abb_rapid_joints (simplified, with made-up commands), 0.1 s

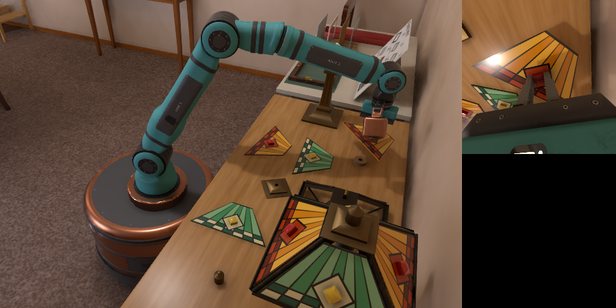R joints -35 25 81 0 74 112, 741 482 88, 0 0 -100, 97 23 0, 21. Base. Camera 1061 -620 809, -53 58 -62, 74 68 1
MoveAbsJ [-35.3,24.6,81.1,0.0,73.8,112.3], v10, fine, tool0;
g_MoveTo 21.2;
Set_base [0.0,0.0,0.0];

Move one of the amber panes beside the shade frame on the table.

MoveAbsJ [-31.2,22.2,84.8,-0.5,72.4,95.8], v300, fine, tool0;
g_MoveTo 0.0;
Set_base [0.0,0.1,0.0];
